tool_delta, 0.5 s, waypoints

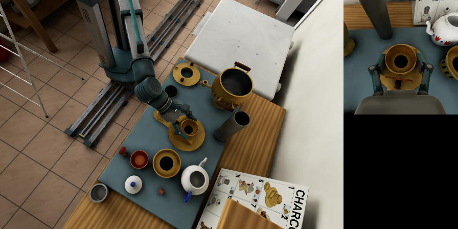R 142 643 221, 73 57 -38, -46 0 -89, 71. Camera 718, 10 91 39, 99 -11 0

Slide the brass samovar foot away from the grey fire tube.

R500500497500500500515
